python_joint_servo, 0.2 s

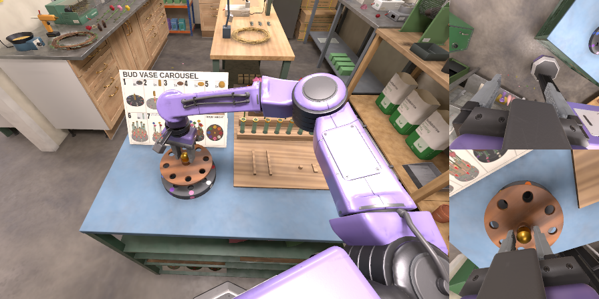R joints 105 20 67 81 -46 -89 120, 552 -63 118, 0 1 -100, -62 -79 -1, 40. L joints 161 -17 -59 91 63 -115 -18, 374 453 443, 0 0 -100, 0 -100 0, 94. Torso joints 823. Base. Head -23 50. Camera 122 -29 636, 60 -25 -76, -38 -92 0
right.servo_j([1.839, 0.344, 1.167, 1.408, -0.796, -1.557, 2.095])
right.gripper.move(0.040)
left.servo_j([2.814, -0.297, -1.031, 1.581, 1.094, -2.000, -0.308])
left.gripper.move(0.094)
torso.move(0.823)
base.move(0.000, 0.000, 0.000)
head.move(-0.393, 0.867)

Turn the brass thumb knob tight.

right.servo_j([1.832, 0.347, 1.176, 1.406, -0.800, -1.564, 2.047])
